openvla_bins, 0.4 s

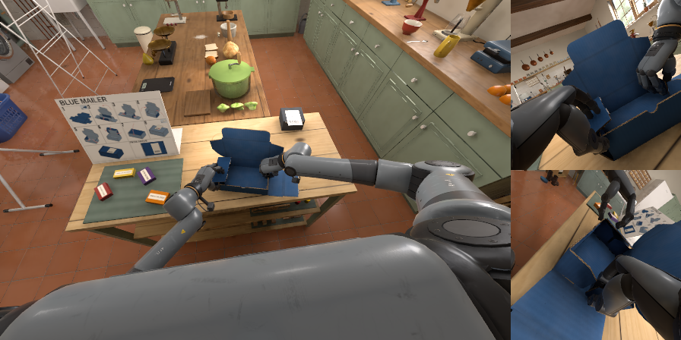R 58 27 796, 1 41 91, -99 -9 6, 0, tips 16 36 123, 24 48 124, 6 49 124, -13 50 120. L -153 38 718, 28 16 95, -13 98 -13, 46, tips 17 -14 124, 26 -77 125, 6 -77 124, -15 -72 121. Head -8 59. Camera 1493, 0 -52 -85

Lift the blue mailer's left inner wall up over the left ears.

128 128 128 128 128 128 0 128 128 128 128 128 128 128 128 128 128 128 128 134 130 128 137 114 180 120 128 128 128 128 128 128 128 128 128 128 128 128 128 128
